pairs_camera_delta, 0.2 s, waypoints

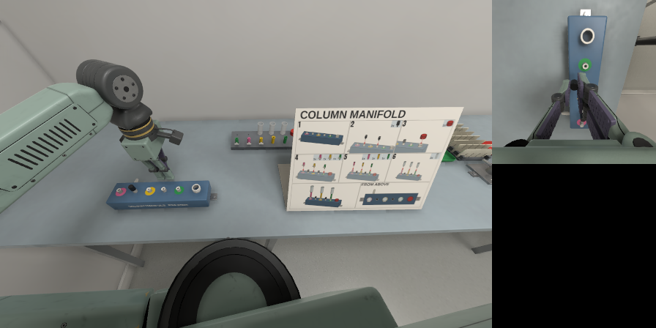R -230 22 469, 0 64 77, 3 77 -64, 11. Base. Head -10 50. Camera 485, 0 -65 -76

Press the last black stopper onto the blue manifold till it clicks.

position x=-18 y=+21 z=-5 rotation rx=-0.4 ry=-0.3 rz=-0.2 grip=-11 | base forward=+0 left=+0 turn_left=+0.0
